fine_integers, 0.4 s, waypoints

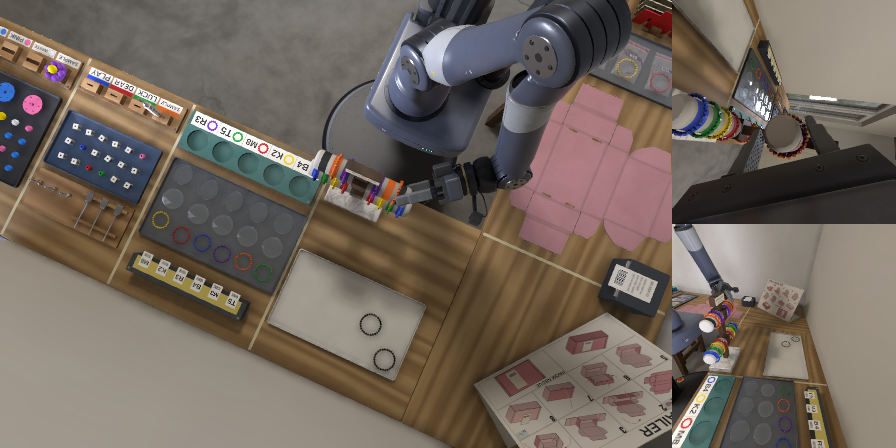R 345 64 264, 58 -77 -27, 42 1 91, 60. Base. Camera 512 -11 1108, -6 -4 -100, -41 91 -1
34511,6405,26356,16202,8818,2059,6024,0,0,0

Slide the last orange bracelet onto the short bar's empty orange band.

34482,4509,26377,16211,8790,2044,5836,0,0,0
